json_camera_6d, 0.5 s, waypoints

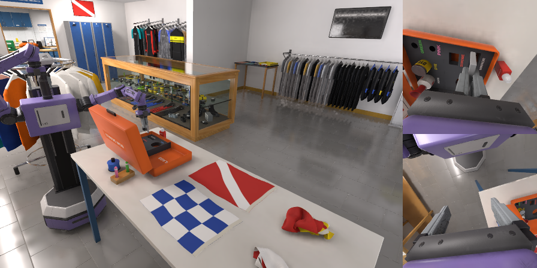R -1001 -293 1409, -2 91 41, 79 -24 56, 94. L -414 -60 1666, 9 95 30, 71 -27 65, 11. Base. Camera 776, 2 -91 -41
{"right": {"position": [-1.001, -0.293, 1.409], "rotation": [-0.611, -0.337, 0.716, 0.791, -0.236, 0.564], "gripper": 0.094}, "left": {"position": [-0.414, -0.060, 1.666], "rotation": [-0.696, -0.152, 0.702, 0.712, -0.269, 0.648], "gripper": 0.011}, "base": [0.000, 0.000, 0.000]}

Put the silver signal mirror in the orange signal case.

{"right": {"position": [-1.001, -0.293, 1.409], "rotation": [-0.611, -0.338, 0.716, 0.791, -0.236, 0.564], "gripper": 0.094}, "left": {"position": [-0.381, -0.030, 1.679], "rotation": [-0.695, -0.146, 0.704, 0.712, -0.275, 0.646], "gripper": 0.000}, "base": [0.000, 0.000, 0.000]}
